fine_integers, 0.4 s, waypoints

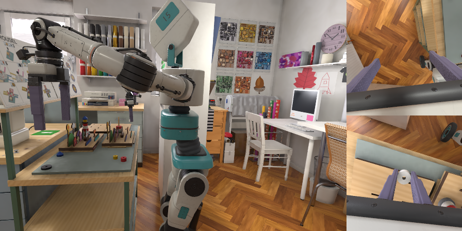R 391 -568 99, -7 -2 -100, -25 97 0, 32. L 456 420 288, 0 0 -100, 0 -100 0, 128. Base. Camera 121 1007 416, -5 -98 -17, -100 4 4
39087,-56763,9916,3825,-30488,199,3243,45553,41978,28831,-31414,-12,6,12800,0,0,0

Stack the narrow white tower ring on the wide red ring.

42193,-46830,17061,11035,-28756,394,2286,45561,41977,28831,-31418,-9,3,12800,0,1,0
